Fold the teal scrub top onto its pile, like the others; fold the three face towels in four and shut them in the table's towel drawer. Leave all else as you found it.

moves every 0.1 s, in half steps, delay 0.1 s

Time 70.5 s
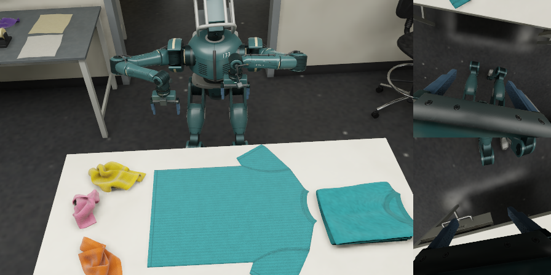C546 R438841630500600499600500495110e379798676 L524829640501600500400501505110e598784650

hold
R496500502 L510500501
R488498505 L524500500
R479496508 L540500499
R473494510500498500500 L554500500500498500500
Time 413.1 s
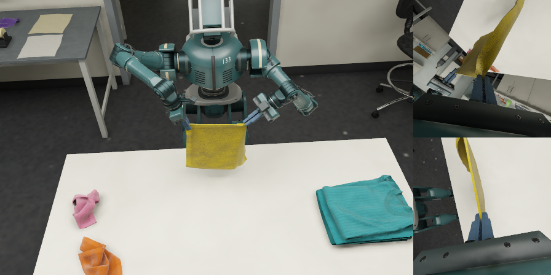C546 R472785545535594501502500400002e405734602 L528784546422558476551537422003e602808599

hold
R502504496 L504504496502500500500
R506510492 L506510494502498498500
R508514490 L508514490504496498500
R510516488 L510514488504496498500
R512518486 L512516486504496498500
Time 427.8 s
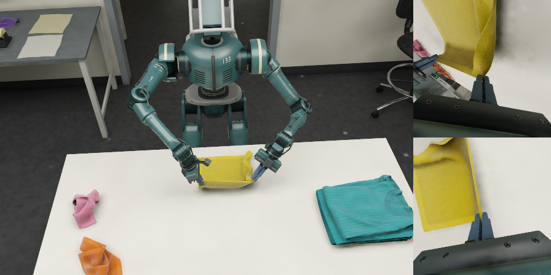C546 R483853525534594501502500400002e418776578 L537852527442571461581545462003e601829615

R501524474 L501526474
R501522476 L499522476502496500500
R499520478 L501520478e500486484
R498518482 L502518480500496500500e510476484
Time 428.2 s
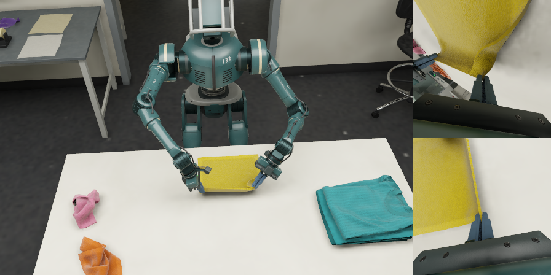C546 R483858519534594501502500400002e423781577 L537857521442571459581546464003e597830613

R500516484 L504516482500494500500e512476486
R500514486 L502514486e510478488
R498510488 L500510490e508480488
R500506494 L502506494e504488492
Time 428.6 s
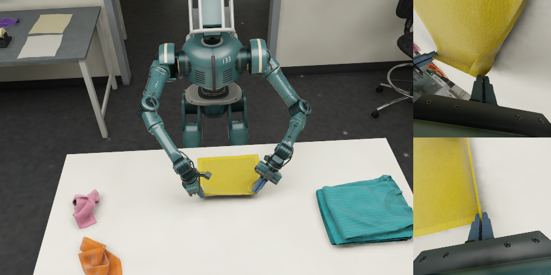C546 R483862516534594501502500400002e427786576 L538861518443571458582546466003e599825610

R500502498 L502502498
hold
hold
hold
hold
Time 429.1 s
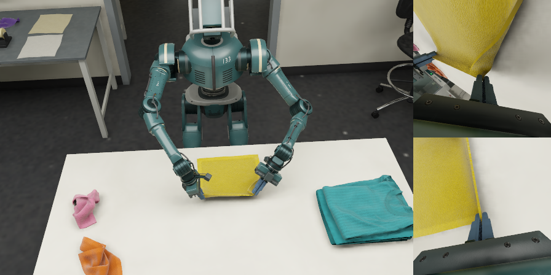C546 R483863515534594501502500400002e429787576 L538861517443571458582546466003e600824609

hold
L500502500500500500517
hold
L500500500
hold
L500498500500500500516
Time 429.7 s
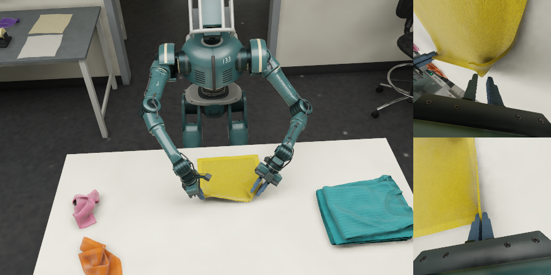C546 R483863515534594501502500400002e428786576 L538862517443571458582546466020e600824609

hold
L500500500
hold
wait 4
L502494498504496500500
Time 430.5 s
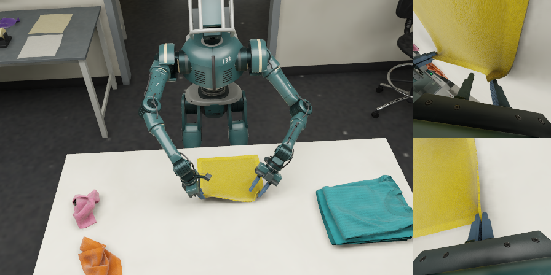C546 R483863515534594501502500400002e428786576 L538861517443571458582546466036e600824609

L504486496508492498503
L504478496512490498500
L504476496514490496500
L504472494516488496500
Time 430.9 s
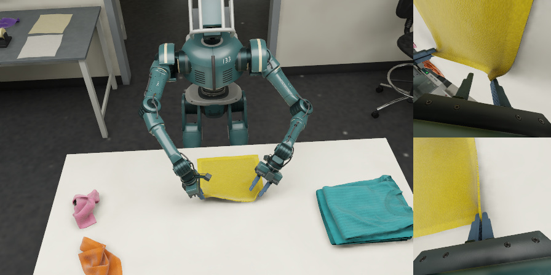C546 R483863515534594501502500400002e428786576 L538859516446573459584547473039e600822607

L506472494518486496500
L508478496520482498500
L508482496520478500500
L508486496520474500500
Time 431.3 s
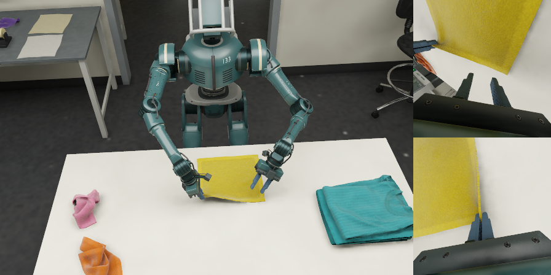C546 R483863515534594501502500400002e428786576 L540853515451579463587548488039e599818603

L510486496522472499503
L510486498522472499500
L510484498522472501500
L510486498522472501500
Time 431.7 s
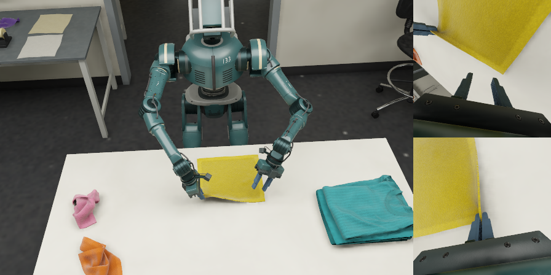C546 R483863515534594501502500400002e428786576 L542850515459585467587547513042e597815600

L510486498522470501500
L508484498522470499500
L510484498522472499500
L508484498522472501500
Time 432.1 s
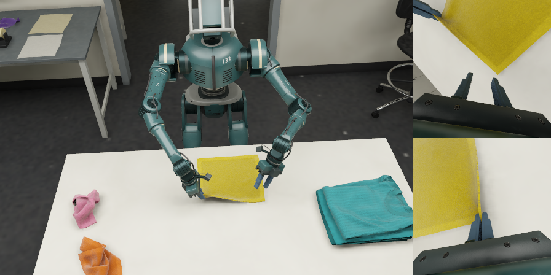C546 R483863515534594501502500400002e428786576 L544847514465590473582543538042e595812596

L510486498522470501500
L508490500520470498500
L506496500520470498500
L506504500518468498500
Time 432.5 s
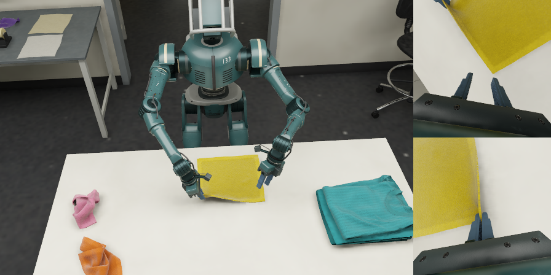C546 R483863515534594501502500400002e428786576 L546844514470593480571535561042e591808592

L504508500514468498500
L504510502514468496500
L504510502514466496500
L502510500514466496500
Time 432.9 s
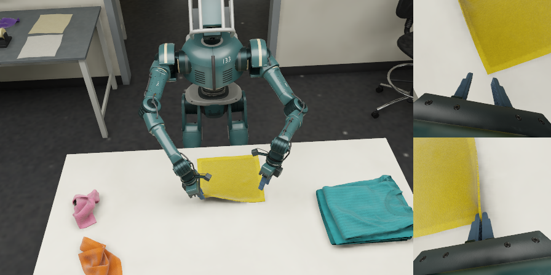C546 R483863515534594501502500400002e428786576 L547846514476596485555526580042e588808591

L502512502514468498500
L504510502514468498500
L504510502514466496500
L502508500514468496500
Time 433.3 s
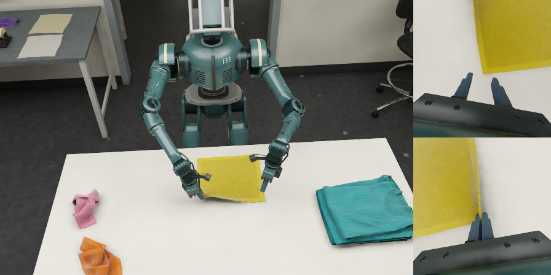C546 R483863515534594501502500400002e428786576 L548848515481598490534516593042e586807589

L502508502514472498500
L502508502512476498500
L502508502510478498500
L502506502508480498500
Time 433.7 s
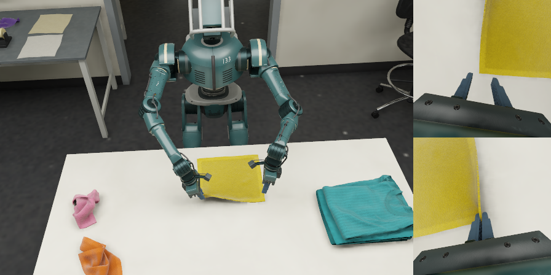C546 R483863515534594501502500400002e428786576 L548849515484599496513507599042e582807587

L500506502506482498500
L500506500506484498500
L500504500506488498500
hold
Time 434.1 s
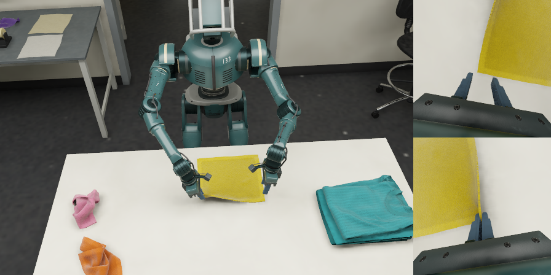C546 R483863515534594501502500400002e428786576 L548851515486599499500501600042e580806586

hold
L500514504
L498528506500500500497
L496542508
